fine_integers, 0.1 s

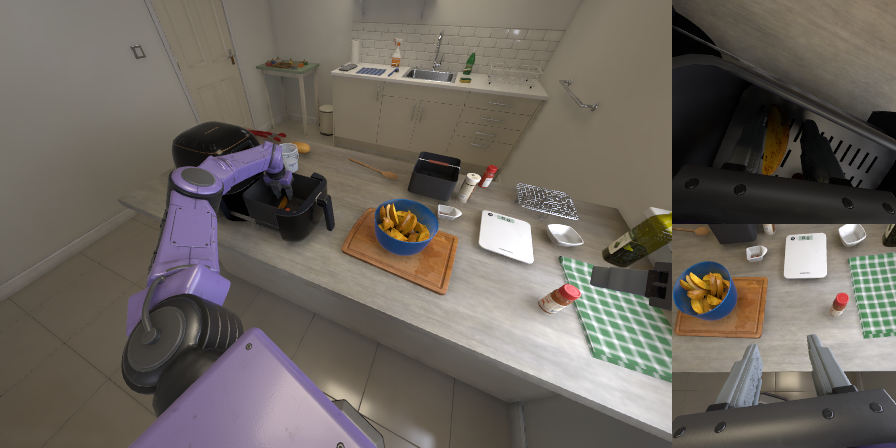R 481 -167 370, 60 24 -76, 37 -93 0, 50. L 547 660 67, 18 10 -98, 49 -87 0, 39. Base. Head 38 46. Camera 113 50 644, 54 43 -72, 62 -78 0
48066,-16720,37011,-27824,-5355,-10151,4994,54718,66048,6701,-29705,-7803,-3156,3894,0,0,0,6693,8029

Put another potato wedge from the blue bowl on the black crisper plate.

48064,-16736,37012,-27823,-5355,-10152,4994,54737,66060,6834,-29704,-7794,-3145,3894,-3,0,0,6678,8029
